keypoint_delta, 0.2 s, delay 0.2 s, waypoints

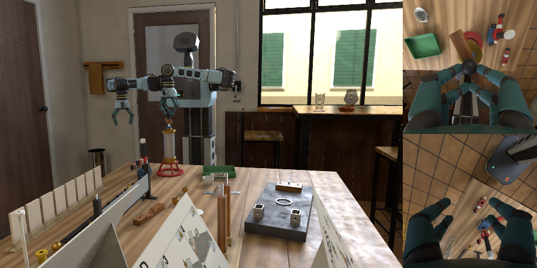R -464 263 1827, 0 100 0, 96 0 28, 66, tips 19 -41 131, 19 41 131, -19 41 131, -19 -41 131. L -171 190 1644, 0 100 0, -98 0 20, 20, tips 18 17 130, 19 -19 131, -19 -6 126, -19 4 126. Base. Camera 514, 0 18 98, 100 1 0

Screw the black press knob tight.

R500500501495499497504501500i500500500m500500500r500500500 L516501485531500519465501485t500477490i500535481m500520488r500481488 B500500500
